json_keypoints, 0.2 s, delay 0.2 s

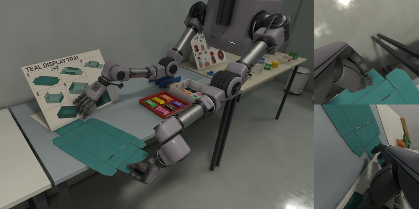R 675 -265 788, 14 -37 -92, 87 49 -6, 96, tips 16 -38 107, 29 132 105, 5 133 105, -18 128 105, -45 125 82. L 709 189 763, 42 -87 -27, 1 -29 96, 0, tips 13 -40 124, 21 -52 125, 5 -51 126, -11 -50 122, -29 -51 109. Base. Camera 997 718 1378, -52 -70 -49, -82 57 6
{"right": {"points": [657.8, -220.9, 898.1, 624.5, -293.5, 791.4, 725.3, -236.5, 784.3], "thumb": [15.6, -37.7, 106.6], "index": [29.0, 132.3, 104.5], "middle": [5.0, 133.3, 105.0], "ring": [-18.4, 127.6, 105.2], "little": [-45.0, 125.1, 81.6]}, "left": {"points": [658.4, 293.6, 795.0, 708.7, 186.5, 772.6, 708.5, 192.3, 753.5], "thumb": [13.3, -40.2, 124.4], "index": [20.9, -52.2, 124.6], "middle": [5.0, -50.5, 126.1], "ring": [-11.0, -49.6, 122.3], "little": [-28.9, -51.0, 108.8]}, "base": [0.0, 0.0, 0.000]}

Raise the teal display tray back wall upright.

{"right": {"points": [649.9, -230.1, 893.2, 622.6, -304.5, 786.1, 718.8, -240.1, 779.6], "thumb": [6.6, -39.4, 103.8], "index": [28.5, 132.0, 105.1], "ring": [-19.4, 132.6, 102.2], "little": [-45.0, 125.2, 82.0]}, "left": {"points": [657.9, 302.3, 796.7, 708.6, 195.6, 773.4, 708.4, 201.6, 754.3], "thumb": [22.7, -77.4, 104.2], "index": [19.9, -35.4, 116.4], "middle": [5.0, -38.7, 119.1], "ring": [-10.9, -43.0, 119.0], "little": [-29.8, -50.4, 108.6]}}
